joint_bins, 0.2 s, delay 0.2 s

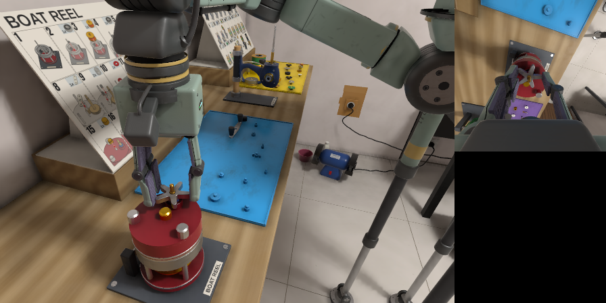R joints 23 110 -85 97 -69 93 -16, 674 239 147, 0 0 -100, -100 -2 0, 45. Torso joints 618. Camera 586 512 387, 5 -84 -55, -100 -6 1

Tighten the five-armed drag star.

128 130 126 127 130 126 207 76 128
